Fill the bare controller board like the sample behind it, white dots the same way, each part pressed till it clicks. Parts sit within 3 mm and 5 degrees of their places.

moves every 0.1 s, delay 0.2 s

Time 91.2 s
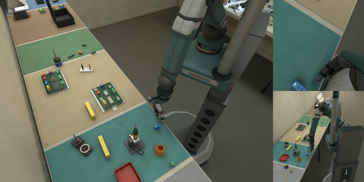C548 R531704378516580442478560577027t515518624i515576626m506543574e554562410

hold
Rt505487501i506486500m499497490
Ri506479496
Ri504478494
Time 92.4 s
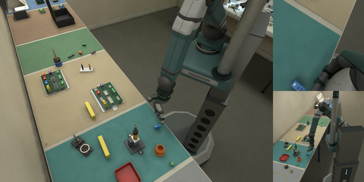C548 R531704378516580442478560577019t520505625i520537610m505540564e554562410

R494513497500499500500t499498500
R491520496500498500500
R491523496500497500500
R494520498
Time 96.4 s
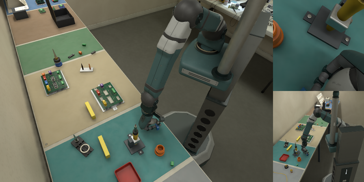C548 R523715371557580519424560474010t517514625i520536609m505540564e544578402

R504501494500471500500
R504501495500471500500
R504501496500474500500
R504501497500479500500
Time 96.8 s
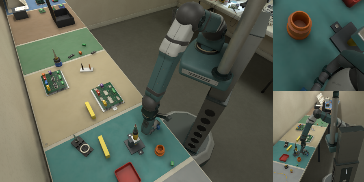C548 R524715369544580541442560445010t517514625i520536609m505540564e545580400

R504500498500484500500
R503501499500489500500
hold
hold
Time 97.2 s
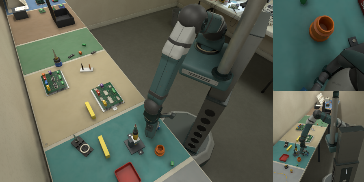C548 R525715368528580553463560429010t517514625i520536610m505540564e547580398

R500500500500500500500t502494500
hold
Rt502494500
Rt502494500
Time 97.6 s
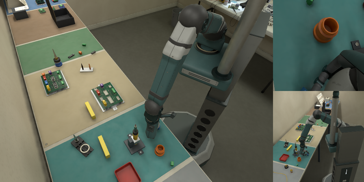C548 R525715368525580555466560428011t518513625i520536609m505540564e547580397

Rt500495500
Rt499495500
hold
hold
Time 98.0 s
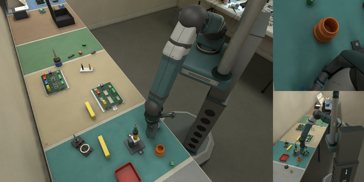C548 R525715368525580555466560428019t520505625i520536610m505540564e547580397

hold
R500493500t496501499i497524514m501503510
R500486500t496507499i495532516
R500480500t497508499
R500478500t499512499
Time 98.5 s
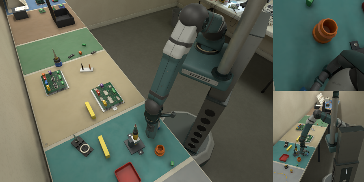C548 R525713368525580555466560428027t517503625i519549619m506541569e547580398

R501483501499500501500t500517500
R501491501497500502500t500510500i500496499
R502496502494499505500t501519497i502482495m500500498
R503498503490499509500t500505500i500501500m500500501
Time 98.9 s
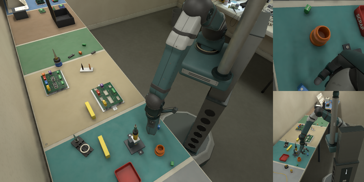C548 R525706368524581553465559427022t515519624i515567625m506543574e550573400

R505498505486499512500t501511498i501494498m500500499
R506498506483499514500t500497501i499511502m500500501
R506499507482498515500t499497501
R506500507482498515500i499508502
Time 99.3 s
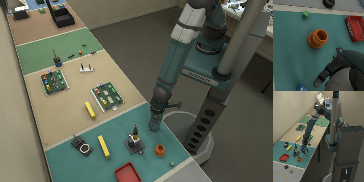C548 R526705369512591539459540418006t516530623i516559623m506543574e553568404

R505500506484498514500
R505501504486499512500
R503507503490499509500
R502512502494500505500
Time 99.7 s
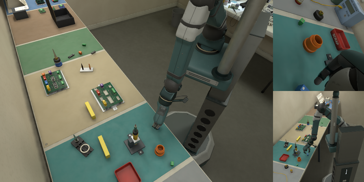C548 R527705371490598516456510411015t515526624i515568626m506543574e555564406

R500513501497500502500
R500510500
R500505500
hold
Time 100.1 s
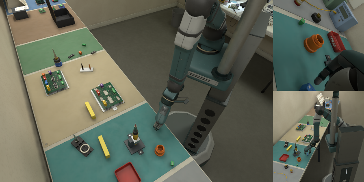C548 R528710371483598508456500410015t515526625i515568626m506543574e552569402

hold
R500500500t500506500i500495500
hold
Rt500506500i500494500
Rt500505500i500494500
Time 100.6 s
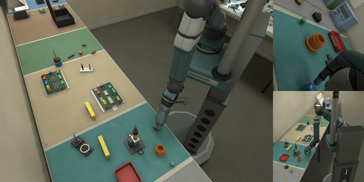C548 R528711371483598508456500410011t515528625i515566626m506543574e552571402

Rt500505500i500494500
Rt500505500i501494500
Rt500501499i500498499
Rt501512496i502487495m500500499
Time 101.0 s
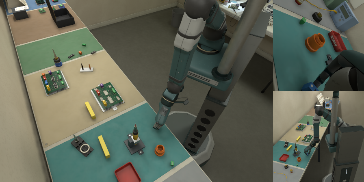C548 R528711371483598508456500410003t515534625i516560626m506543574e552571402

Rt502524490i504476489m500500497
Rt504532485i506470484
R500498500m500500497
R500490500m500500497
